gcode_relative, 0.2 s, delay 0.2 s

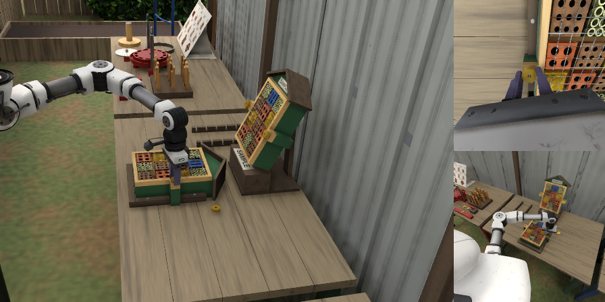R 685 -297 862, 0 0 -100, 17 99 0, 27. Base. Camera 37 -1408 1730, 53 68 -51, 81 -58 6

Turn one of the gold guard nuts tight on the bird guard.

G91 G1 X0.0 Y0.0 Z0.0 A0.0 B0.0 C-5.4 S17.2
